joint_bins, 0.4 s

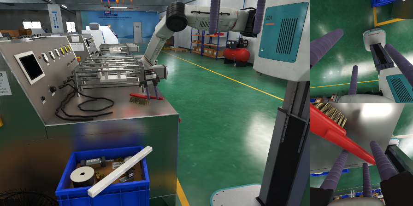R joints 99 9 -46 80 -138 72 -49, 500 -559 826, -14 20 -97, -71 -71 -4, 64. L joints 142 53 63 117 87 113 -160, 470 207 1254, 0 0 -100, 0 -100 0, 116. Torso joints 821. Camera 752 683 1252, -19 -92 -34, -98 20 -1

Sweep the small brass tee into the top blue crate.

146 126 116 131 110 147 126 140 128 128 128 128 128 128 128 255 128
